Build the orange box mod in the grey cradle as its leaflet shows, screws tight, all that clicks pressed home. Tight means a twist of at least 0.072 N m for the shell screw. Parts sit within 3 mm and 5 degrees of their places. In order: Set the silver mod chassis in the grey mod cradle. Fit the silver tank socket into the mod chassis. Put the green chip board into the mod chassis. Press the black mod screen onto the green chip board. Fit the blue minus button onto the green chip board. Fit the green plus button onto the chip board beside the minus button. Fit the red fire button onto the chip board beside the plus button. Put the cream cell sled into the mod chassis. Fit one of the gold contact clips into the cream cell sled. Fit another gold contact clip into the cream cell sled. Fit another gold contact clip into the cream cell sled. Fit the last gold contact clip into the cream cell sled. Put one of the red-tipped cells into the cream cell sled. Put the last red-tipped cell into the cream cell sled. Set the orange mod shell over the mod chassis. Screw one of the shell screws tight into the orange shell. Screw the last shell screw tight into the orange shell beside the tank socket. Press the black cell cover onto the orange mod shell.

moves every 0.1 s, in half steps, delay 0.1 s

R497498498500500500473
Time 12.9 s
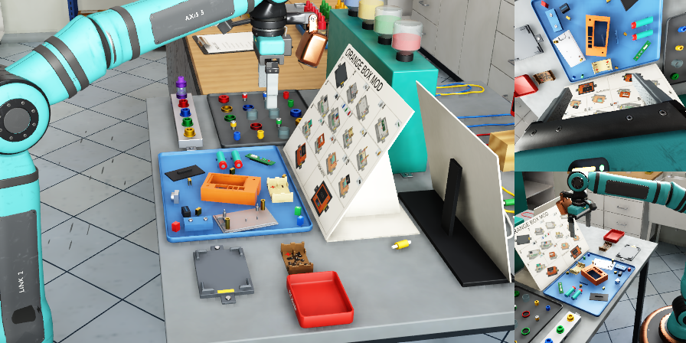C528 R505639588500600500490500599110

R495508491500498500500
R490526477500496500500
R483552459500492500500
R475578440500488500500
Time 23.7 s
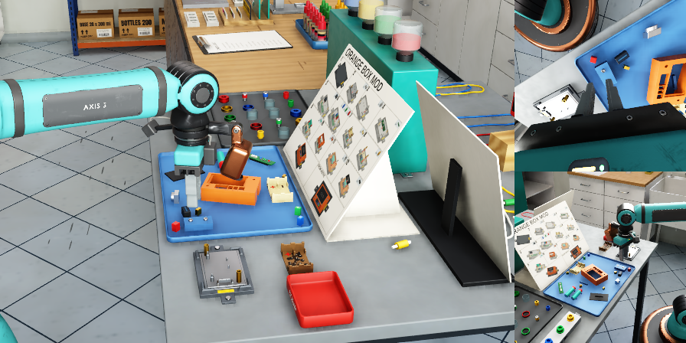C528 R468679554500600499524501597021

R473498558502584501500
R474500556502582501500
R476498557502582501500
R476498557500582500500
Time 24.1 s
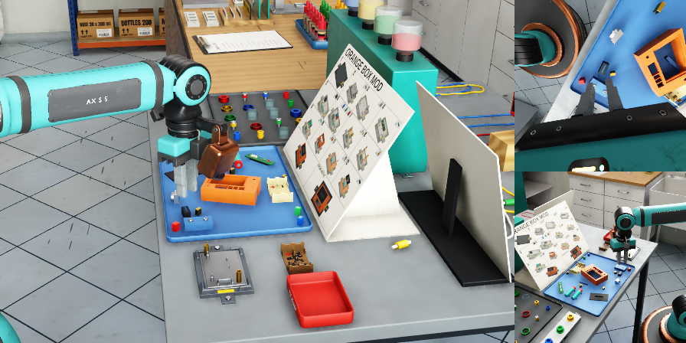C528 R464679564500600500566500575021

R476498557500584500500
R474498556500582500500
R474500556500582500500
R476504554502578501500
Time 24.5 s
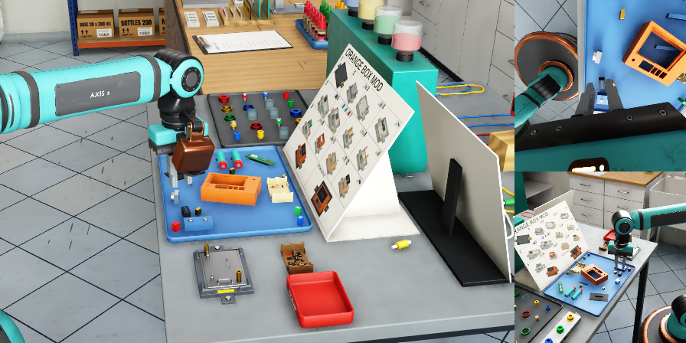C528 R460679574500600499593500536021

R480516545502566501500
R486526532502548501500
R489524517500526500500
R495514506500512500500
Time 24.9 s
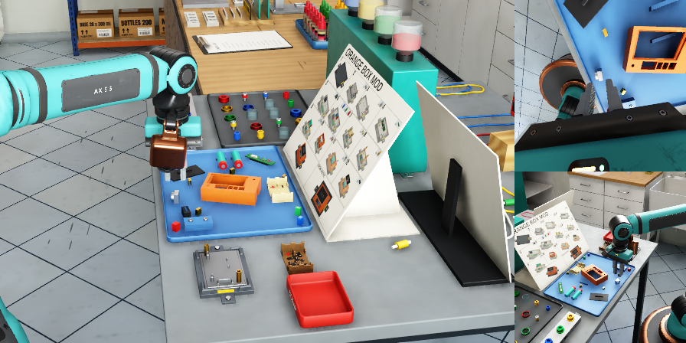C528 R457682581500600500600500500021

hold
hold
hold
R497514500500498500500
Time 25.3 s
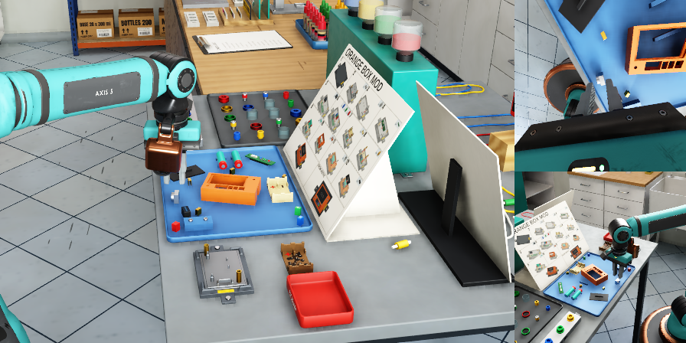C528 R457684582500600500600500497021

R499530502500496500500
R499542502
R498544499
R498536499
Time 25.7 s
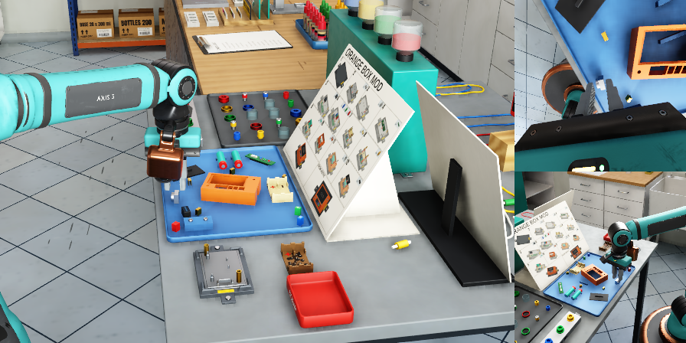C528 R457689582500600500600500499021

R498524499
R498512499
hold
hold
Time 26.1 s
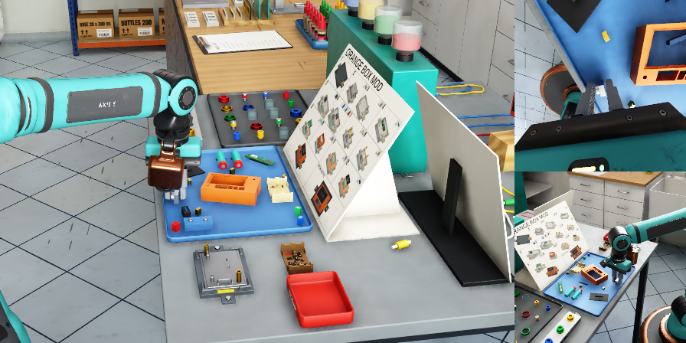C528 R457693582500600500600500499021

R498498499501500498479
hold
hold
hold
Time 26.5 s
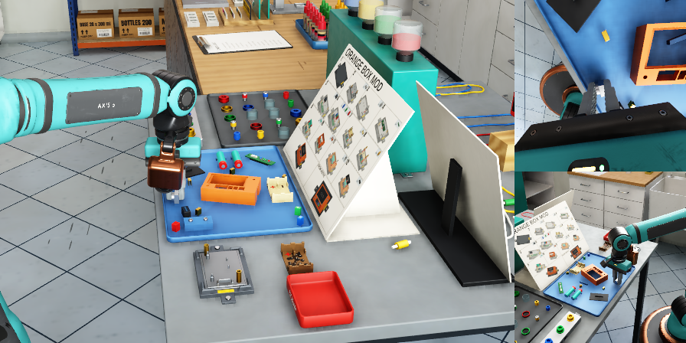C528 R457693582500600500600500499015

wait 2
R498470499
R500444497
R503428487500492500500
R506432472500484500500
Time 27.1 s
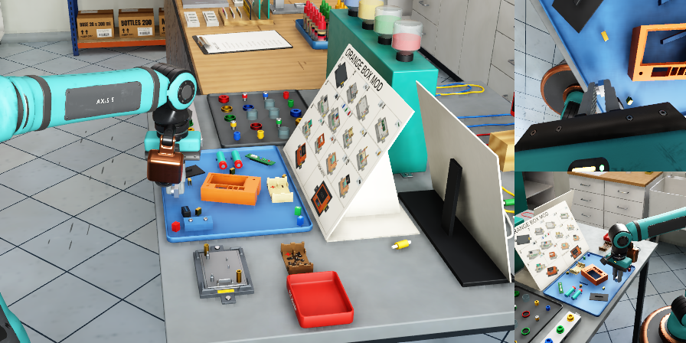C528 R457686581500600500600500500015

R516452444500466500500
R525472418500450500500
R532488396500436500500
R538496383498428499500
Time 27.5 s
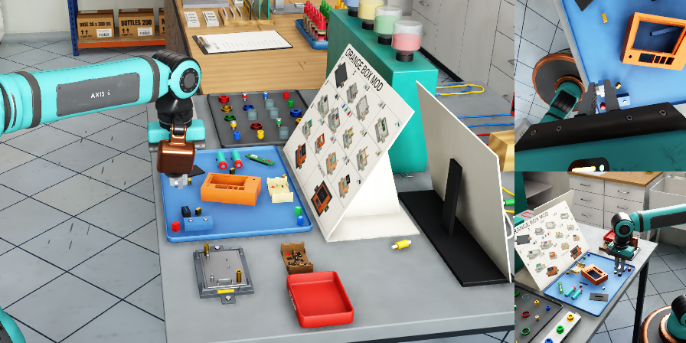C528 R461681570500600501597500524015

R540498377498424499500
R541500375498424499500
R541500375498424499500
R541498375500422497500
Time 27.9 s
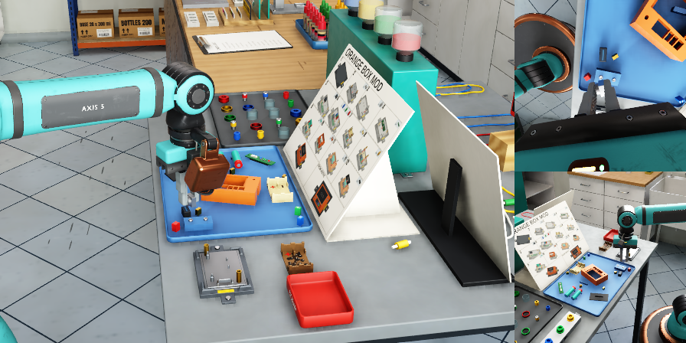C528 R467680552499600501581500559015

R539498374500422497500
R539498374498422499500
R539500374497422498500
R541500375497422498500
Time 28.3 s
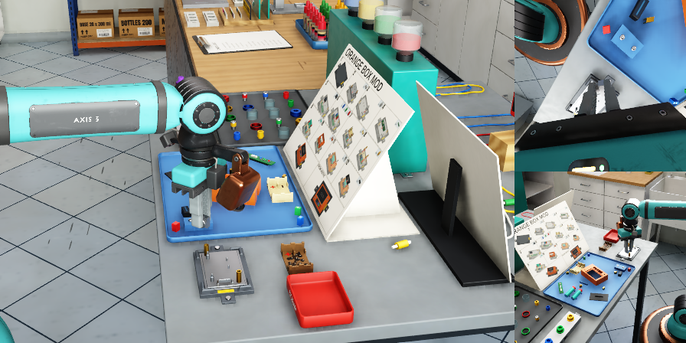C528 R475680529499600501542499591015

R540500377497424498500
R538500383498428499500
R531506398498438499500
R525516418498450499500
